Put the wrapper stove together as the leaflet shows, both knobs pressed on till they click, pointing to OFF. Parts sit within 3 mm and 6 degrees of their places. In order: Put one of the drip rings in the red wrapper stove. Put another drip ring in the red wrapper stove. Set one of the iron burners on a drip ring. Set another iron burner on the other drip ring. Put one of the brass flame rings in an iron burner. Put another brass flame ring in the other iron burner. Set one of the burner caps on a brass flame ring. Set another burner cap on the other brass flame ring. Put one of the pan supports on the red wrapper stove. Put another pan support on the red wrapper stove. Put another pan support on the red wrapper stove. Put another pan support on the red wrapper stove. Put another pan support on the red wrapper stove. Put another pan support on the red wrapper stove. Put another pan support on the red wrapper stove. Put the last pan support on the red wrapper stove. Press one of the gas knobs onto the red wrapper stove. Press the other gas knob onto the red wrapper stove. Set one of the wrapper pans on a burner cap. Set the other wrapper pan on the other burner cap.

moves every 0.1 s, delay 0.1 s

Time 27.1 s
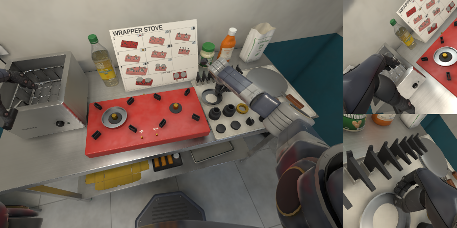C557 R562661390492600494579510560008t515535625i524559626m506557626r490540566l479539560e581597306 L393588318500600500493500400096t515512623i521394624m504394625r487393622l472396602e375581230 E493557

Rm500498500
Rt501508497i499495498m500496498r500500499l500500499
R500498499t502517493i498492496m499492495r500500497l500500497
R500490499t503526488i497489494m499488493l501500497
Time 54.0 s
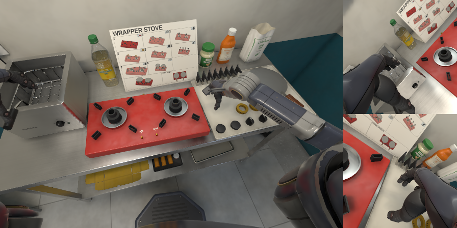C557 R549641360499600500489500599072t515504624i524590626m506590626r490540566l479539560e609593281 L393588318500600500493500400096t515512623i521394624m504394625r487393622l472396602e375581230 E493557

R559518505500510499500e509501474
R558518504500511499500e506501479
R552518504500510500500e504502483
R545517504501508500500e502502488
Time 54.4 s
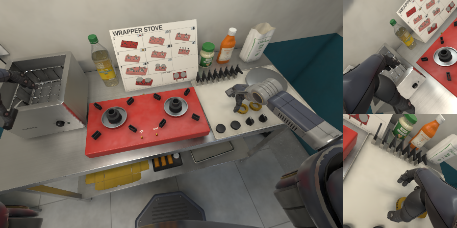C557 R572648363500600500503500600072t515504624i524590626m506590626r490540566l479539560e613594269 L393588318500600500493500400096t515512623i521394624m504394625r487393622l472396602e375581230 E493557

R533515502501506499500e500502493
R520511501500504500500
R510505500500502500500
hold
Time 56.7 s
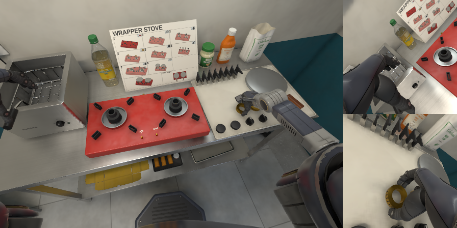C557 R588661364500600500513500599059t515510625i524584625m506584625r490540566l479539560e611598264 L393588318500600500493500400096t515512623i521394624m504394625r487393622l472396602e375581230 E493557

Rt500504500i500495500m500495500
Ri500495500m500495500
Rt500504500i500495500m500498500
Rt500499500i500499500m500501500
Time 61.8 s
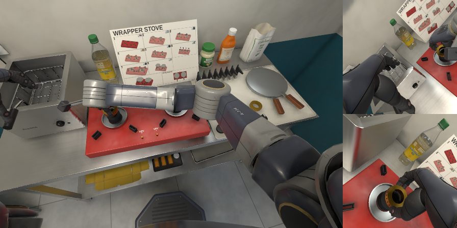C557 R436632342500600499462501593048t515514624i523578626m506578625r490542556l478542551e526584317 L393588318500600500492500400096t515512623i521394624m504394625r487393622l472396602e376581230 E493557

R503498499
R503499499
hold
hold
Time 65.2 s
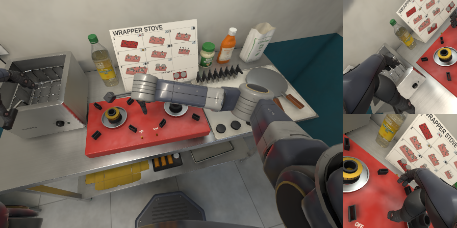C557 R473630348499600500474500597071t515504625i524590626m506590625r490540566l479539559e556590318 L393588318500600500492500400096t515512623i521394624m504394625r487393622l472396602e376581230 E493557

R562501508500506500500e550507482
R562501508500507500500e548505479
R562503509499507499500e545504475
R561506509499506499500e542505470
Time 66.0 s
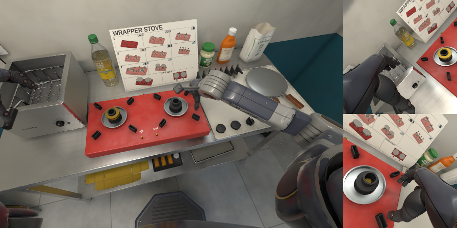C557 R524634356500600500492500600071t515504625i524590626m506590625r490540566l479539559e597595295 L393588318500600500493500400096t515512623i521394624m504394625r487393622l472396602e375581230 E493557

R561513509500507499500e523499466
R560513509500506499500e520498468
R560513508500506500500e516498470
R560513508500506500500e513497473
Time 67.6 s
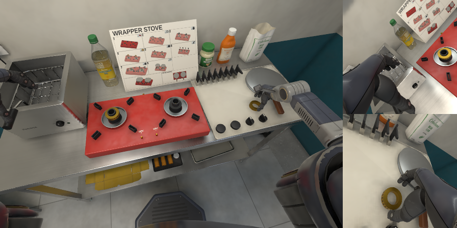C557 R606656369499600500522500598071t515504625i524590626m506590625r490540566l479539559e614592266 L393588318500600500493500400096t515512623i521394624m504394625r487393622l472396602e375581230 E493557

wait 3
R498500499
hold
R499499499
hold
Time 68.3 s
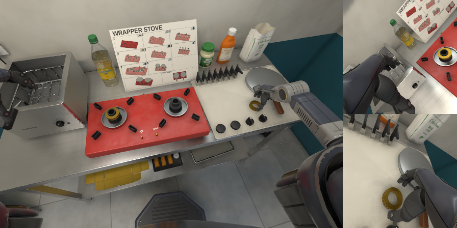C557 R606656369500600500522500598071t515504625i524590626m506590625r490540566l479539559e614592266 L393588318500600500493500400096t515512623i521394624m504394625r487393622l472396602e375581230 E493557

hold
R501505499500500499500
R501511499t500502500i500498500m500498500
R501513499t500505500i500499500r500500499
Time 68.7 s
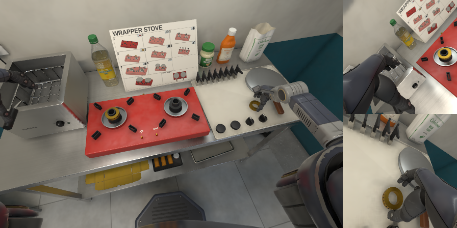C557 R606657369500600500522500598071t515504625i524590626m506590625r490540566l479539559e614593266 L393588318500600500493500400096t515512623i521394624m504394625r487393622l472396602e375581230 E493557

R501511499t500501500i500498500r499500500
R500507499t500506500i500498500m500497500r500500499
Rt500499500i500499500m501500500r500500501
R500499498m500501500r501500500
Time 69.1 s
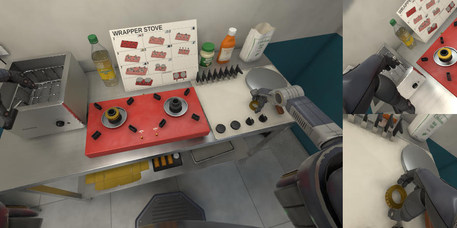C557 R606662369500600500522500598064t515508625i524588626m506587625r490540566l479539559e613595267 L393588318500600500493500400096t515512623i521394624m504394625r487393622l472396602e375581230 E493557

Rt500503500i500497500m500496500r500500501
Rt500504500i500496500r499500500
Rm500495500
Rt500504500i500496500m500495500
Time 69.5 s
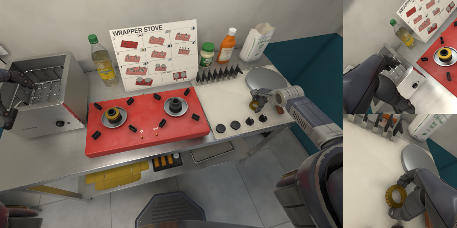C557 R606661368500600500522500598059t515510625i524585626m506584625r490540566l479539559e613595266 L393588318500600500493500400096t515512623i521394624m504394625r487393622l472396602e375581230 E493557

Ri500496500m500495500
Rt500504500i500495500m500495500r501500500
Rt500504500i500495500m500499500
Rt500499500i500495500
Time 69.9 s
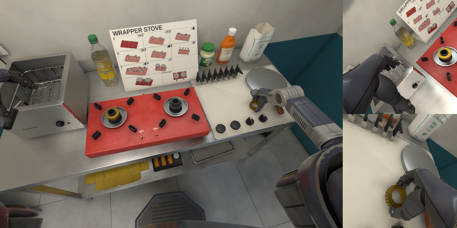C557 R606661368500600500522500598053t515513625i524581626m506580626r490540566l479539559e613595266 L393588318500600500493500400096t515512623i521394624m504394625r487393622l472396602e375581230 E493557

Ri500495500m500501500
Rt500506499i500497499m500496499r500500499
Rt501516498i499495499m500492498r500500497l500500498
Rt501522497i499493499m500490498
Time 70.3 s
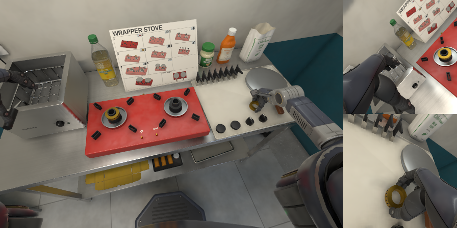C557 R606661368500600500522500598051t515512624i524577625m506579625r490540566l479539559e613595266 L393588318500600500493500400096t515512623i521394624m504394625r487393622l472396602e375581230 E493557

Rt501520497i499492499r500500497l501500497
Rt501520497i499490499m500490498r500500497
R500498499m500489498l501500498
R500490499r500500497l500500498
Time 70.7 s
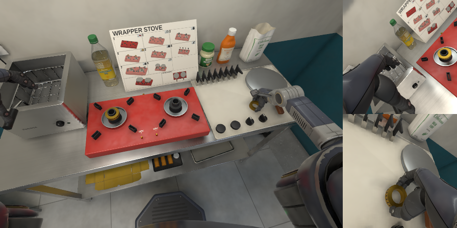C557 R606661368500600500522500598049t515514624i524578626m506579625r491540562l480539556e613595266 L393588318500600500493500400096t515512623i521394624m504394625r487393622l472396602e375581230 E493557

R500481500
R500479499r499500497l500500498e506489501
R500481499
R500488499r500501498l500501498
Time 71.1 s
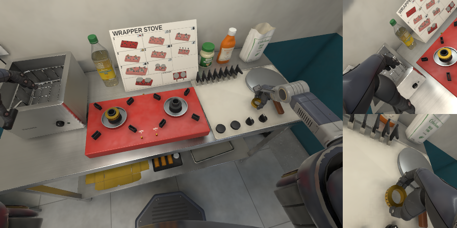C557 R606655368501600500522500598048t515514624i524577626m507578625r490540559l479540554e614592266 L393588318500600500493500400096t515512623i521394624m504394625r487393622l472396602e375581230 E493557

R500495499
hold
Rr499501499l500501499
R498498499
R489496498500499500500
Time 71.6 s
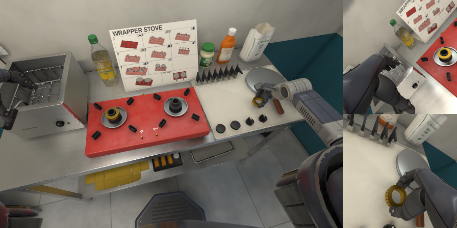C557 R606653369500600500522500598048t515514624i524577626m507578625r490541558l479541552e615591266 L393588318500600500493500400096t515512623i521394624m504394625r487393622l472396602e375581230 E493557

R478494496500497500500r500501499l500501499
R464490494500496500500e499501502
R451487493500495500500e498501505
R443485493500493500500e497502510
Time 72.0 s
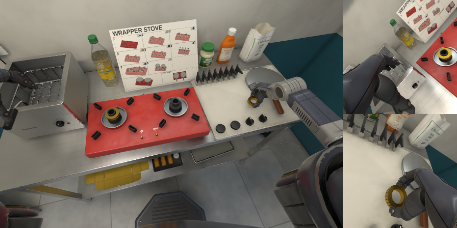C557 R597650367500600500518500598048t515514624i524577626m507578625r490542556l478542551e614592266 L393588318500600500493500400096t515512623i521394624m504394625r487393622l472396602e375581230 E493557

R439484492500492500500e495502515
R438483491500492500500e493502519
R438483491500492501500e491502523
R438484492500493501500e488501529
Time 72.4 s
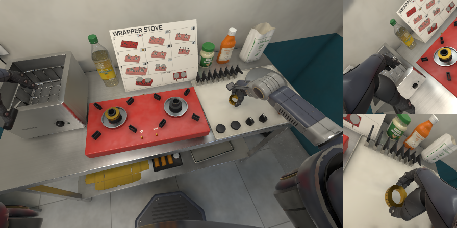C557 R570644364501600500507500600048t515514624i524577626m507578625r490542556l478542551e612593272 L393588318500600500493500400096t515512623i521394624m504394625r487393622l472396602e375581230 E493557

R438484492500493500500e485500533
R438484492500492500500e482499536
R439484492500492500500e478498538
R439483492500492500500e473497539
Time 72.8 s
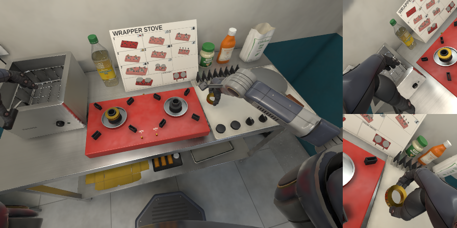C557 R542637361500600500496500600048t515514624i524577626m507578625r490542556l478542551e606593286 L393588318500600500493500400096t515512623i521394624m504394625r487393622l472396602e375581230 E493557

R439484491500492501500e469496538
R443489492500493501500e467496535
R450495493500494500500e468497529
R464500494500496500500e474499520
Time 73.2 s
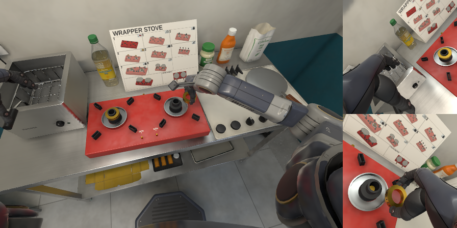C557 R516631358500600500484500599048t515514624i524577626m507578625r490542556l478542551e593591302 L393588318500600500493500400096t515512623i521394624m504394625r487393622l472396602e375581230 E493557

R477502496500497501500
R490502498
hold
hold
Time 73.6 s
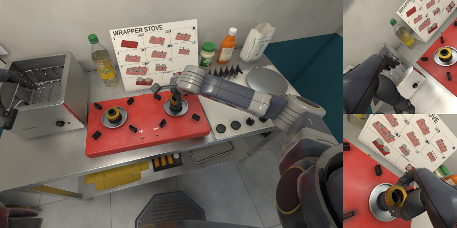C557 R504631356500600500479500598048t516514624i524577626m507578625r490542556l478542551e585591308 L393588318500600500493500400096t515512623i521394624m504394625r487393622l472396602e376581230 E493557

hold
hold
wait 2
R502499499
hold
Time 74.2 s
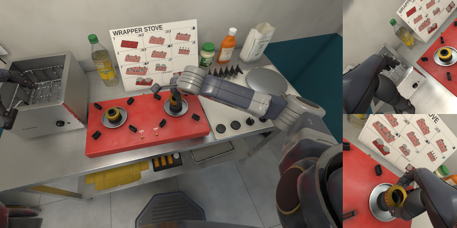C557 R504631356500600500479500598048t516514624i524577626m507578625r490542556l478542551e585592308 L393588318500600500493500400096t515512623i521394624m504394625r487393622l472396602e376581230 E493557

hold
hold
R501506499
R501514499500500499500
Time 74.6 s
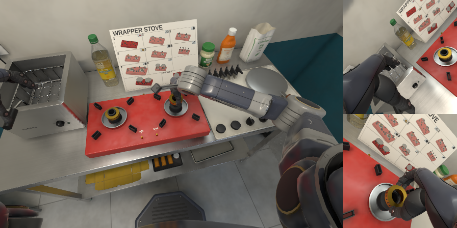C557 R504632356500600500479500598048t516514624i524577626m507578625r490542556l478542551e585592308 L393588318500600500493500400096t515512623i521394624m504394625r487393622l472396602e375581230 E493557

R501516499
R501515498500499500500t501515498i500493499m499492498r500501500
R501509498t500505500i500498500m500497500
Rt500499500i500501500m500501500r500499500
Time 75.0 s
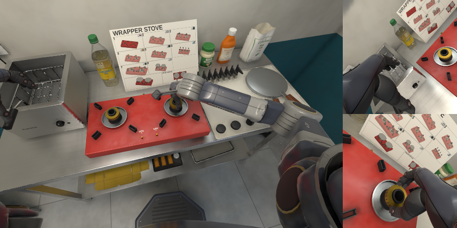C557 R504639356501600500478501598049t516514624i524577626m506578625r490542556l478542551e585595306 L393588318500600500493500400096t515512623i521394624m504394625r487393622l472396602e376581230 E493557

Rt500498500i500502500m500502500r500499500
Rt500497500i500504500m500503500
Rt500496500i500504500m500504500
Rt500494500i500508500m500507500r500500503l500498504
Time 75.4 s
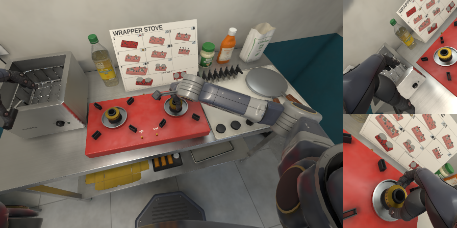C557 R504639356501600500478500598055t515511625i524580626m506581626r490542556l478542551e585595306 L393588318500600500493500400096t515512623i521394624m504394625r487393622l472396602e376581230 E493557

Rr500499503l500499503
Rt500498500r500499507l501498506
Rl500500503
Rl500500503
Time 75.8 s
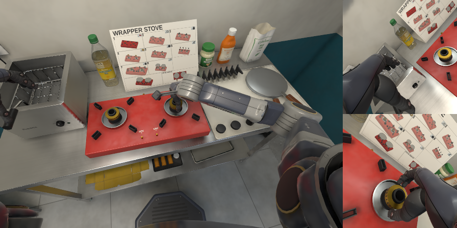C557 R504639356501600500478500598066t515506625i524587626m506587626r490541560l478540554e585595306 L393588318500600500493500400096t515512623i521394624m504394625r487393622l472396602e375581230 E493557

Rr500500502l500500502
Rr500500502
Rr500500502
Rl500500501
R501498499t500503500i500497500m500496500l501499501
R503489499t500504500i500496500e501493504
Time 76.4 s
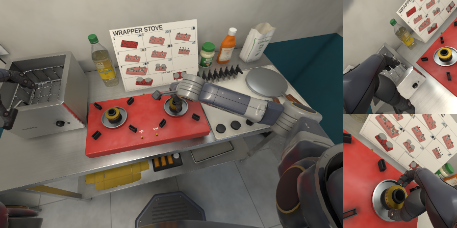C557 R504639356501600500478500598066t515506625i524587626m506587626r490540565l478540558e585595306 L393588318500600500493500400096t515512623i521394624m504394625r487393622l472396602e376581230 E493557

R506480498501502500500e503490504
R515479494501505500500t500504500m500498500e509493499
R526484489500508500500t500501500m500499500e515498491
R538498484500513500500t500506499i500497499m500496499r500500499e523506479
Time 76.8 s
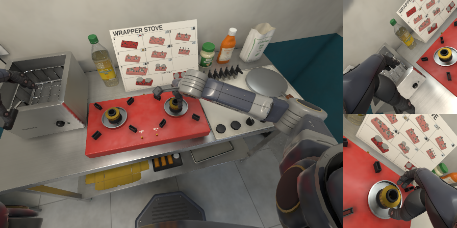C557 R507632355501600501482499598058t516510625i524584626m506583626r490540566l479539559e587592306 L393588318500600500493500400096t515512623i521394624m504394625r487393622l472396602e376581230 E493557

R548512480501516500500t499499500i500500499m500501500r499500500e527513466
R553520478501517500500m500501500r500500501e529516457
R555522478500518500500i500502500r500500501e527513454
R554523478500518500500e524510451 L501499499
